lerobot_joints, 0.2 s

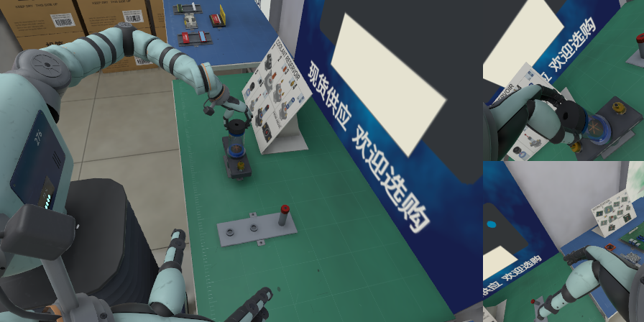R joints -3 93 54 129 -108 90 -89, 363 -303 528, 44 76 -48, 71 -63 -33, 81, tips 13 -10 103, 18 89 104, 3 90 105. L joints 54 72 -56 112 70 -76 82, 508 280 193, 0 2 -100, -100 -2 0, 48, tips 14 -8 105, 20 -69 105, 5 -68 105. Torso joints 312. Base. Camera 352 -412 801, 17 65 -74, 98 -22 3
{"right_j1.pos": -3.4, "right_j2.pos": 92.7, "right_j3.pos": 54.2, "right_j4.pos": 128.8, "right_j5.pos": -108.4, "right_j6.pos": 90.3, "right_j7.pos": -89.4, "right_grip.pos": 100, "right_thumb_x.pos": 12.6, "right_thumb_y.pos": -10.3, "right_thumb_z.pos": 103.3, "right_index_x.pos": 17.8, "right_index_y.pos": 89.0, "right_index_z.pos": 104.3, "right_middle_x.pos": 3.4, "right_middle_y.pos": 89.6, "right_middle_z.pos": 105.3, "left_j1.pos": 54.1, "left_j2.pos": 72.1, "left_j3.pos": -56.2, "left_j4.pos": 112.3, "left_j5.pos": 70.1, "left_j6.pos": -76.0, "left_j7.pos": 82.1, "left_grip.pos": 59, "left_thumb_x.pos": 13.9, "left_thumb_y.pos": -8.0, "left_thumb_z.pos": 104.6, "left_index_x.pos": 20.2, "left_index_y.pos": -68.7, "left_index_z.pos": 105.1, "left_middle_x.pos": 5.5, "left_middle_y.pos": -68.2, "left_middle_z.pos": 105.0, "t1.pos": 312.3, "forward.pos": 0.0, "left.pos": 0.0, "turn_left.pos": 0.0}

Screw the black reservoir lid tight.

{"right_j1.pos": -3.4, "right_j2.pos": 92.7, "right_j3.pos": 54.3, "right_j4.pos": 128.8, "right_j5.pos": -108.5, "right_j6.pos": 90.4, "right_j7.pos": -89.3, "right_grip.pos": 100, "right_thumb_x.pos": 12.6, "right_thumb_y.pos": -10.3, "right_thumb_z.pos": 103.3, "right_index_x.pos": 17.8, "right_index_y.pos": 89.0, "right_index_z.pos": 104.3, "right_middle_x.pos": 3.4, "right_middle_y.pos": 89.6, "right_middle_z.pos": 105.3, "left_j1.pos": 52.2, "left_j2.pos": 75.5, "left_j3.pos": -54.9, "left_j4.pos": 107.5, "left_j5.pos": 82.2, "left_j6.pos": -57.1, "left_j7.pos": 41.9, "left_grip.pos": 41, "left_thumb_x.pos": 13.9, "left_thumb_y.pos": -25.3, "left_thumb_z.pos": 102.6, "left_index_x.pos": 19.6, "left_index_y.pos": -61.0, "left_index_z.pos": 104.4, "left_middle_x.pos": 5.5, "left_middle_y.pos": -60.5, "left_middle_z.pos": 103.7, "t1.pos": 312.2, "forward.pos": -0.1, "left.pos": 0.0, "turn_left.pos": 0.0}
